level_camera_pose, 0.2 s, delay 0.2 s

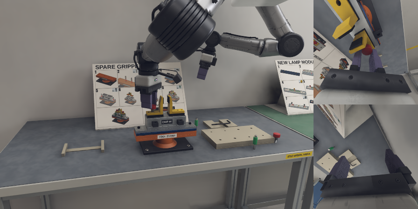R 219 183 1135, -22 97 5, 20 0 98, 94. L -27 229 791, 0 100 0, -47 0 -88, 23. Base. Camera 392, 0 28 96, 100 0 0
R555546534478597505520500598094 L493557448500600500453500412023 B500500500

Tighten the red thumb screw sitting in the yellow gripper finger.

L493557447500600500479500402038
